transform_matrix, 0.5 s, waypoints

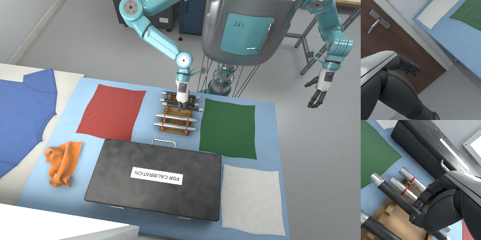R 427 -241 924, 0 0 -100, 100 -2 0, 10, tips 16 36 123, 20 61 125, 4 61 125. L 310 349 981, -2 0 -100, -100 0 2, 96, tips 15 12 123, 21 -106 124, 4 -106 125. Base. Camera 905 -213 1683, -46 -3 -89, -14 99 3
right matrix: 0.018 1.000 0.003 0.427 1.000 -0.018 0.003 -0.241 0.003 0.003 -1.000 0.924; gripper: 0.010; thumb: 0.016 0.036 0.123; index: 0.020 0.061 0.125; middle: 0.004 0.061 0.125
left matrix: 0.000 -1.000 -0.017 0.310 -1.000 0.000 -0.001 0.349 0.001 0.017 -1.000 0.981; gripper: 0.096; thumb: 0.015 0.012 0.123; index: 0.021 -0.106 0.124; middle: 0.004 -0.106 0.125
base: 0.000 0.000 0.000

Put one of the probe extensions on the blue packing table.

right matrix: 0.018 1.000 0.002 0.440 1.000 -0.018 0.002 -0.085 0.002 0.002 -1.000 0.921; gripper: 0.000; thumb: 0.017 0.051 0.118; index: 0.021 0.051 0.122; middle: 0.004 0.055 0.123
left matrix: 0.000 -1.000 -0.017 0.310 -1.000 0.000 -0.002 0.350 0.002 0.017 -1.000 0.980
